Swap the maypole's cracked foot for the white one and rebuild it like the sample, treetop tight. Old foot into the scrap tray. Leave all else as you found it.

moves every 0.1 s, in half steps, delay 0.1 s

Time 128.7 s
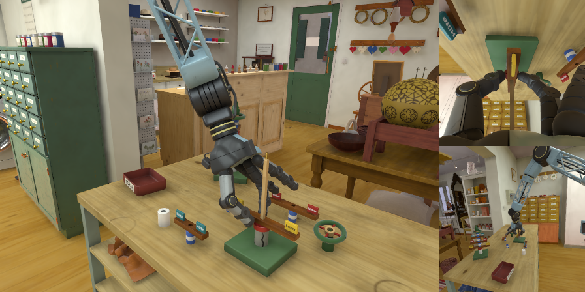C518 R520584394536587468571497571022t500476676i530624657m500521678r470624657e445425380

Rm500498500
Rt500504498i500499501m500492496r500498502
Rt500509496i500495504m500484493r500494505
Rt500513495i500491507m500479491r500493506
R500492500i500492506r500492506
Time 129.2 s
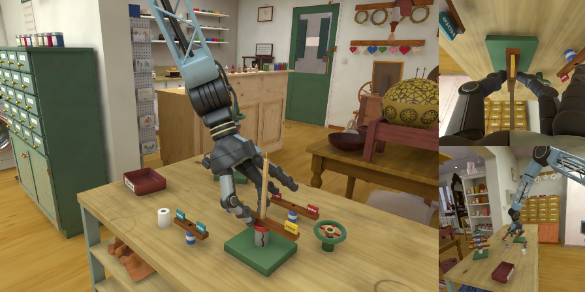C518 R520584394536587468571497571015t500479675i530621660m500518678r470621660e445425380

R498476500i500492506r500492506
R498446500i500492505r500492506
R498414500i500492505r500492505e463450468
R500394500i500492505r500492505e453440460
R498384500i500492505r500492505e449438459
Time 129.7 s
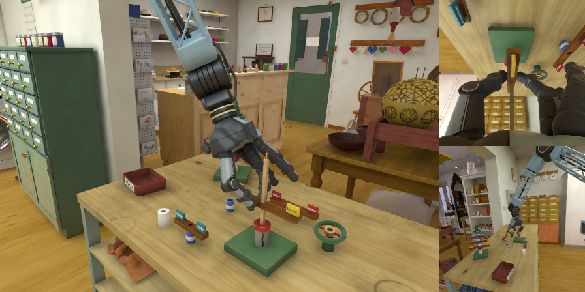C518 R520571394537587468570496571014t500480675i530608669m500517678r470609669e440419377

R498382500i500492505r500492505e446440463
R500382500i500491504r500492504e444444465
R498390502i500494503r500493504e447454471
R497404504i500495502r500494503e454462477
R494430519
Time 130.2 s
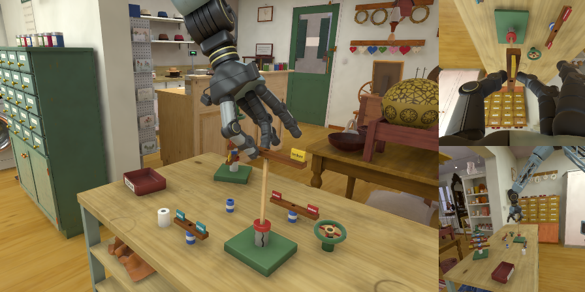C518 R520542394537587468570496571014t500480675i530597675m500517678r470598675e426405368

R488462538
R477496567
R469524588
R466548593
R469570586e534538556
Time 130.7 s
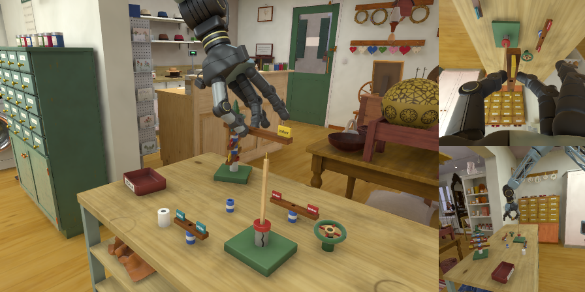C518 R515538409537587468571496571014t500480675i530595676m500517678r470595676e422403371

R473586574e540546555
R478596563e542552557
R479600557e539556561
R479600555e537560562
R479602555e533564561
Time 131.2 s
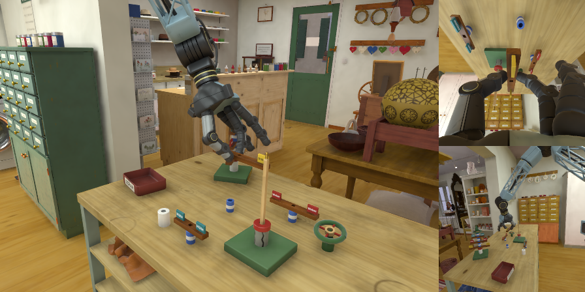C518 R509561426536587467571497570014t500480675i530595676m500517678r470595676e432415386

R479602555e531566563
R483596548e527564558
R487586534e523558549
R492570519e518548534
R496550509e512532521
